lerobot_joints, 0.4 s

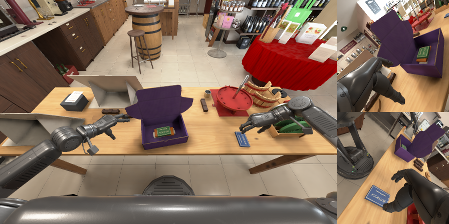R joints 28 70 -35 75 112 -83 -96, 368 -458 911, 0 0 -100, 5 100 0, 76, tips 15 1 124, 24 92 126, 6 92 125, -10 40 66, -21 39 60. L joints -19 64 -3 128 56 -30 0, 365 251 948, 28 -20 -94, -77 54 -34, 96, tips 16 12 123, 24 -105 125, 7 -106 125, -10 -40 66, -22 -39 59. Torso joints 379. Base. Head 0 52. Camera 66 -1 1464, 62 0 -78, 0 -100 0
{"right_j1.pos": 28.1, "right_j2.pos": 70.2, "right_j3.pos": -34.7, "right_j4.pos": 75.3, "right_j5.pos": 111.5, "right_j6.pos": -82.7, "right_j7.pos": -95.9, "right_grip.pos": 79, "right_thumb_x.pos": 15.1, "right_thumb_y.pos": 0.8, "right_thumb_z.pos": 124.4, "right_index_x.pos": 23.6, "right_index_y.pos": 92.0, "right_index_z.pos": 125.6, "right_middle_x.pos": 6.2, "right_middle_y.pos": 92.0, "right_middle_z.pos": 125.5, "right_ring_x.pos": -9.9, "right_ring_y.pos": 40.2, "right_ring_z.pos": 65.9, "right_little_x.pos": -21.1, "right_little_y.pos": 38.7, "right_little_z.pos": 59.9, "left_j1.pos": -19.2, "left_j2.pos": 64.4, "left_j3.pos": -3.0, "left_j4.pos": 128.1, "left_j5.pos": 56.3, "left_j6.pos": -30.4, "left_j7.pos": 0.0, "left_grip.pos": 100, "left_thumb_x.pos": 15.5, "left_thumb_y.pos": 11.5, "left_thumb_z.pos": 123.3, "left_index_x.pos": 23.8, "left_index_y.pos": -104.5, "left_index_z.pos": 124.7, "left_middle_x.pos": 6.6, "left_middle_y.pos": -105.6, "left_middle_z.pos": 125.2, "left_ring_x.pos": -9.7, "left_ring_y.pos": -39.8, "left_ring_z.pos": 65.6, "left_little_x.pos": -21.6, "left_little_y.pos": -39.5, "left_little_z.pos": 59.3, "t1.pos": 378.7, "forward.pos": 0.0, "left.pos": 0.0, "turn_left.pos": 0.0, "pan.pos": 0.0, "tilt.pos": 51.6}

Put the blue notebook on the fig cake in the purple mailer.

{"right_j1.pos": 26.7, "right_j2.pos": 64.5, "right_j3.pos": -36.0, "right_j4.pos": 67.3, "right_j5.pos": 108.6, "right_j6.pos": -80.9, "right_j7.pos": -102.1, "right_grip.pos": 79, "right_thumb_x.pos": 15.2, "right_thumb_y.pos": 0.6, "right_thumb_z.pos": 124.4, "right_index_x.pos": 23.6, "right_index_y.pos": 92.2, "right_index_z.pos": 125.6, "right_middle_x.pos": 6.2, "right_middle_y.pos": 92.2, "right_middle_z.pos": 125.5, "right_ring_x.pos": -9.9, "right_ring_y.pos": 40.2, "right_ring_z.pos": 65.8, "right_little_x.pos": -20.8, "right_little_y.pos": 38.6, "right_little_z.pos": 59.9, "left_j1.pos": -19.2, "left_j2.pos": 64.5, "left_j3.pos": -3.0, "left_j4.pos": 128.1, "left_j5.pos": 56.3, "left_j6.pos": -30.4, "left_j7.pos": 0.0, "left_grip.pos": 100, "left_thumb_x.pos": 15.6, "left_thumb_y.pos": 11.5, "left_thumb_z.pos": 123.3, "left_index_x.pos": 23.9, "left_index_y.pos": -105.2, "left_index_z.pos": 124.8, "left_middle_x.pos": 6.5, "left_middle_y.pos": -106.1, "left_middle_z.pos": 125.2, "left_ring_x.pos": -9.8, "left_ring_y.pos": -39.7, "left_ring_z.pos": 65.6, "left_little_x.pos": -21.5, "left_little_y.pos": -39.5, "left_little_z.pos": 59.4, "t1.pos": 378.6, "forward.pos": -0.1, "left.pos": 0.0, "turn_left.pos": 0.0, "pan.pos": 0.0, "tilt.pos": 51.5}
